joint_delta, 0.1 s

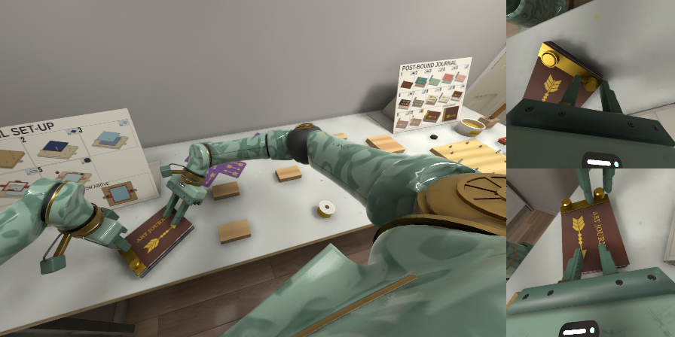R joints 72 23 -90 70 -72 65 -101, 480 7 42, -24 74 -63, 95 31 1, 30. L joints 71 33 -78 96 -146 109 156, 474 147 50, 0 0 -100, 77 64 0, 36. Torso joints 353. Base. Head -34 47. Camera 124 -45 539, 56 -38 -73, -57 -83 0

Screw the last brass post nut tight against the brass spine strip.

R496493492491492497502500 L501499500497501500498500 B500500500
